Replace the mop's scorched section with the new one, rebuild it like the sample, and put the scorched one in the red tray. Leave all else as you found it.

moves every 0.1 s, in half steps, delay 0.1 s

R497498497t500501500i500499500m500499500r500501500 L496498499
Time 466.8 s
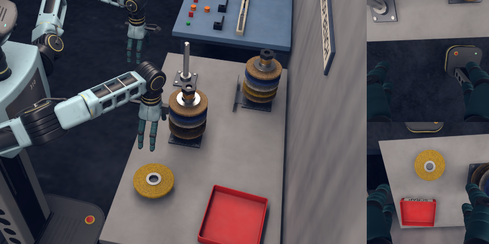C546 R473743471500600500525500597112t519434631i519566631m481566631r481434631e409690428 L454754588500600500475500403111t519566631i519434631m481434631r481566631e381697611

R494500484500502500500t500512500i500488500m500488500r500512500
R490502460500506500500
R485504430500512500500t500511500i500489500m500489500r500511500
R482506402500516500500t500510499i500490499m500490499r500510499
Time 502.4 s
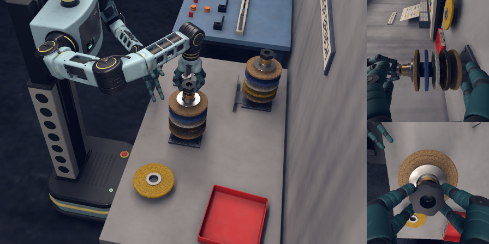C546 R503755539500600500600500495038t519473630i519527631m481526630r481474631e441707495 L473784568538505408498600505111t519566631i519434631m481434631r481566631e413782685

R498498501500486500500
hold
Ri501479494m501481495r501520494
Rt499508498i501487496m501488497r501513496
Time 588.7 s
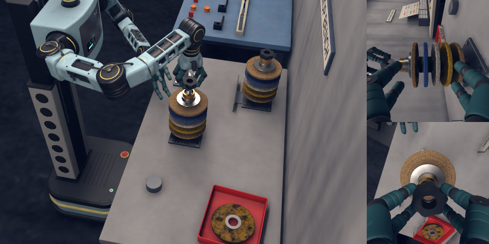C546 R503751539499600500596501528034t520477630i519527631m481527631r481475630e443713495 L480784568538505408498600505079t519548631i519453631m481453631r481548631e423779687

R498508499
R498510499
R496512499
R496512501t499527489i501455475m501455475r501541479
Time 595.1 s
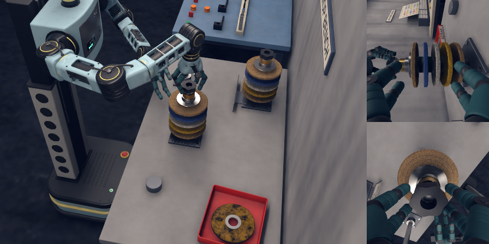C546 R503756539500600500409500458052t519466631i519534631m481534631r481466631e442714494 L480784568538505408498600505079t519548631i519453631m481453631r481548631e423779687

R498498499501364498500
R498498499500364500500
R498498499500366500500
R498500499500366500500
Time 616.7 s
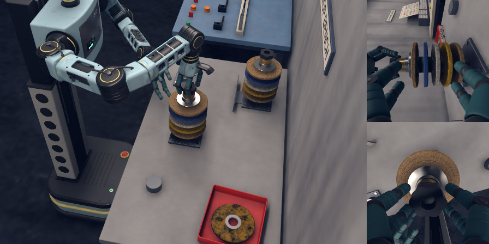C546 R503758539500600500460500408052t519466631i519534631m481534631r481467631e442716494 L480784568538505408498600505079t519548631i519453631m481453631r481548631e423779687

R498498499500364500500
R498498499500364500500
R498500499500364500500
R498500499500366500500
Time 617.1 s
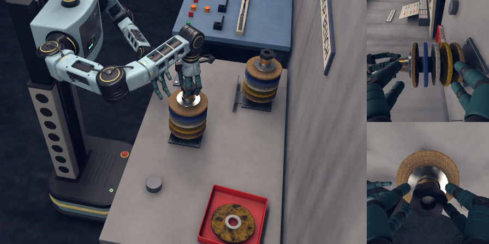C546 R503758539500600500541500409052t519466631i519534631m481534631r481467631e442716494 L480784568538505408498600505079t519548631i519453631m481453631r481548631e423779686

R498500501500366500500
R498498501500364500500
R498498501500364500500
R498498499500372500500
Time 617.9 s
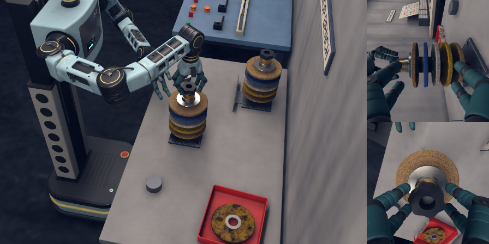C546 R503758539500600500596500528052t519466631i519534631m481534631r481467631e442717494 L480784568538505408498600505079t519548631i519453631m481453631r481548631e423779686

hold
Rt499512500i500488500m500488500r500512500
hold
Rt500511500i500488500m500488500
R498500499500508500500t500506498i500490497m500489497r500512497
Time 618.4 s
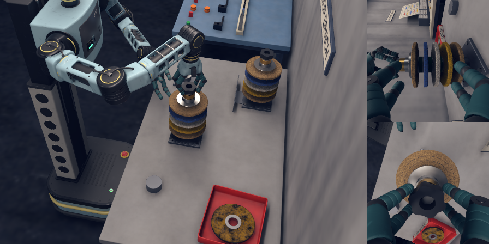C546 R503758539500600500596500528039t519472632i519528632m481529632r481471631e442717494 L480784568538505408498600505079t519548631i519453631m481453631r481548631e423779686

R500500500500546500500t500517493i500472488m500471488r500528489
R500500500500590500500t500528487i500458477m500457477r500543477
R498500499500622500500t500528487i500459477m500458477r500543477
R498498501500634500500i500460478
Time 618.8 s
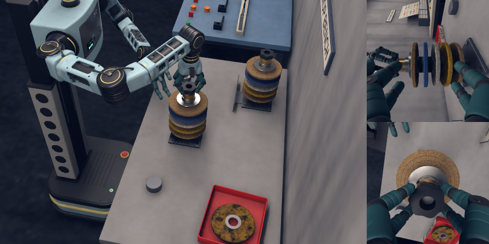C546 R503758539500600500600500505035t519474630i519525631m481526631r481473631e443717494 L480784568538505408498600505079t519548631i519453631m481453631r481548631e423779686

R498498501501636498500t499527489
R498498501501636498500t499526489e500494500
R498498501501636498500r500542477
R498498501500636500500
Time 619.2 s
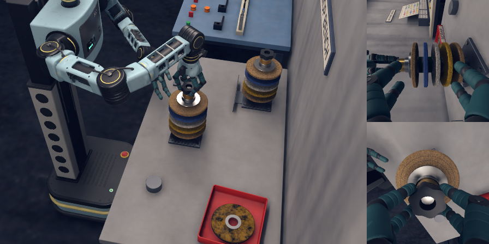C546 R503758539500600500571500430034t520475630i519525631m481526631r481474631e442717494 L480784568538505408498600505079t519548631i519453631m481453631r481548631e423779686

R498498501500636500500
R498498501501636498500
R498498501501636498500
R498498501501636498500
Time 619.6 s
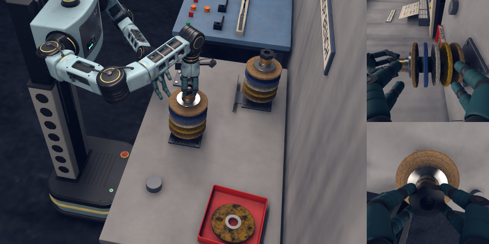C546 R503758539500600500496500400034t520475630i519525631m481526631r481474631e442716494 L480784568538505408498600505079t519548631i519453631m481453631r481548631e423779687

R498498501500636500500e501494502
R498498501500636500500
R498498501500636500500
R498498501501632498500
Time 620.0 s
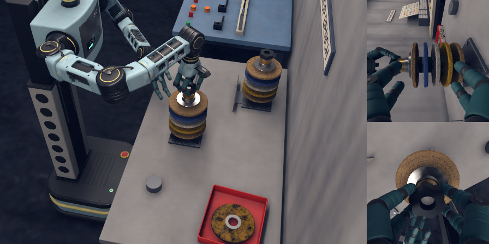C546 R503758539500600500423500436034t520475630i519525631m481526631r481474631e442715494 L480784568538505408498600505079t519548631i519453631m481453631r481548631e423779687

R499498502498620499500
R499498502498604499500
R499498502498594499500
R499498502500588500500
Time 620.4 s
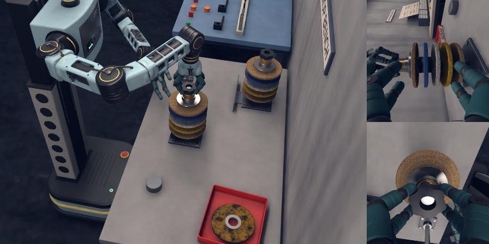C546 R503758539500600500400500505034t520475630i519525631m481526631r481474631e442715494 L480784568538505408498600505079t519548631i519453631m481453631r481548631e423779687

R499498502500588500500
R499498502500588500500e499490502
R499498502498588499500
R499498502498584499500
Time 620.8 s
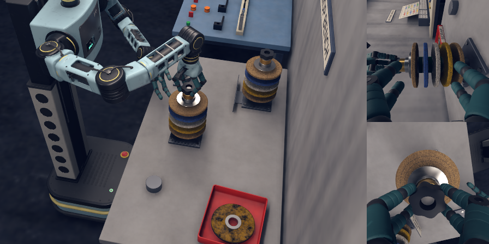C546 R503759539500600500417500556034t520475630i519525631m481526631r481474631e442715494 L480784568538506408498600505079t519548631i519453631m481453631r481548631e423779687

R499498502500558500500
R499498502500530500500
hold
hold
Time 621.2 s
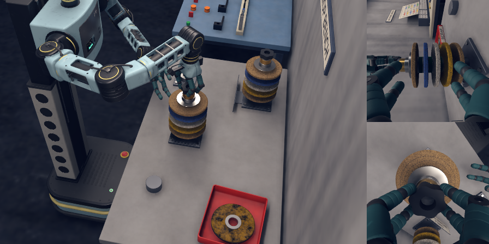C546 R503759539500600500444500583034t520475630i519525631m481526631r481474631e442714494 L480784568538506408498600505079t519548631i519453631m481453631r481548631e423779686

hold
R499498502498522499500
R499498502498544499500
R499498502500558500500
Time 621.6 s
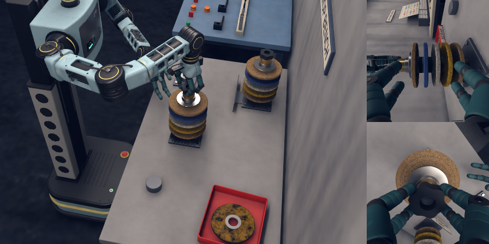C546 R503759539500600500446500584034t520475630i519525631m481526631r481474631e442714494 L480784568538505408498600505079t519548631i519453631m481453631r481548631e423779686

R499498502500562500500
R499498502500562500500
R499498502500564500500
R499498502500564500500
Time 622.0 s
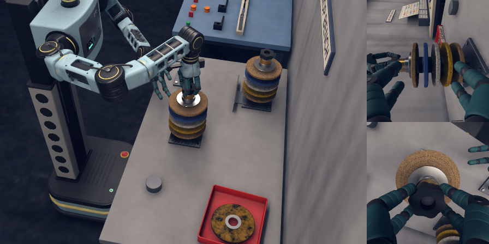C546 R503759539500600500477500597034t519475630i519525631m481526631r481474631e442713494 L480784568538505408498600505079t519548631i519453631m481453631r481548631e423779686

R499498502500562500500
R499498502500546500500
R499498502500530500500
hold
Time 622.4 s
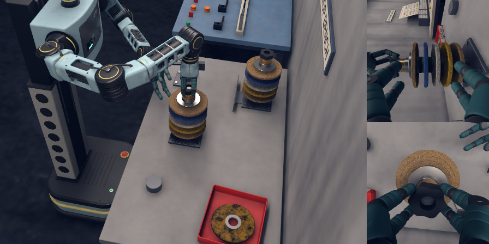C546 R503759539500600500508500600034t519475630i519525631m481526631r481474631e442713494 L480784568538505408498600505079t519548631i519453631m481453631r481548631e423779686

hold
hold
Rt499520493i501469486m501467485r501533485
Rt500507498i500489497m500488497r500512497
Rt500499500i500501500m500501500r500499500
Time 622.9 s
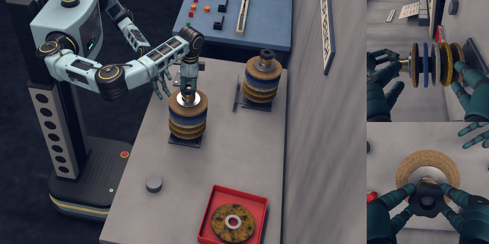C546 R503759539500600500510500599035t519474630i519525631m481526631r481474631e442713494 L480784568538506408498600505079t519548631i519453631m481453631r481548631e423779686

Rt500497500i500503500m500503500r500497500
Rt500496500i500505500m500505500r500495500
R498496499t500483501i500518500m500518500r500483500
R498480499t499476500i500525499m500520500r500476499
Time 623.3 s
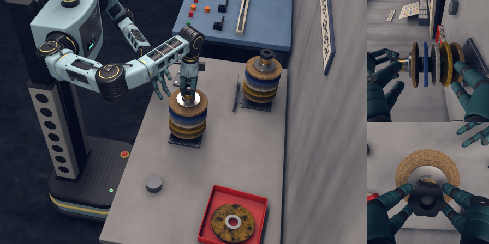C546 R503759539500600500514500599044t519469630i519530631m481530631r481469631e442713494 L480784568538505408498600505079t519548631i519453631m481453631r481548631e423779686

R496462499t499483501i500518500m500516500r500482500
R494444500t499494500i500508500r500492500
R489434503
R474432506t500502500i500499500
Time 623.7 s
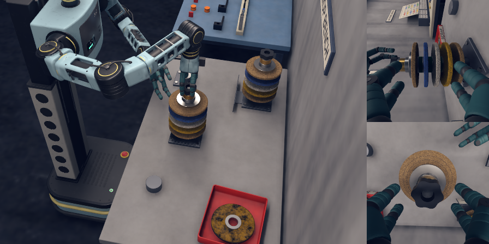C546 R503752539500600500515500599083t518450631i519549631m481547631r481451631e442711494 L480784568538505408498600505079t519548631i519453631m481453631r481548631e423779687

R459440508r500501500
R450450510e481468487
R450464508e479466486
R466478506e486474492
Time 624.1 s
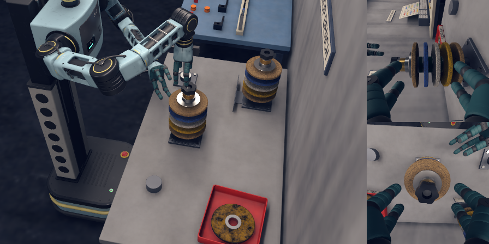C546 R496742540501600500515500599080t518452631i519548631m481548631r481451631e439706493 L480784568538505408498600505079t519548631i519453631m481453631r481548631e423779687

R483490504e494486498
hold
hold
hold
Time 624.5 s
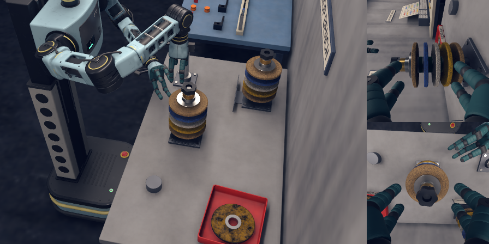C546 R493740541500600500515500599080t518452631i519548631m481548631r481452631e437703492 L480784568538505408498600505079t519548631i519453631m481453631r481548631e423779687

hold
hold
hold
hold
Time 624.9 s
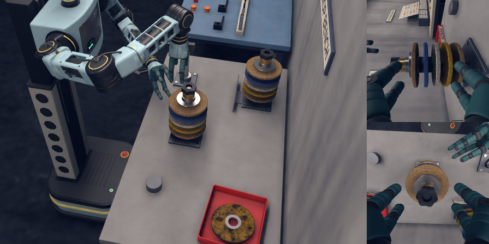C546 R493740541500600500515500599080t518452631i519548631m481548631r481452631e437703492 L480784568538505408498600505079t519548631i519453631m481453631r481548631e423779687

hold
hold
hold
hold
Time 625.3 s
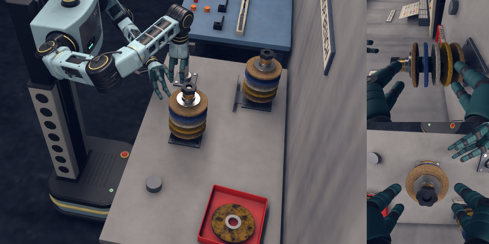C546 R493740541500600500515500599080t518452631i519548631m481548631r481452631e437703492 L480784568538505408498600505079t519548631i519453631m481453631r481548631e423779687

done
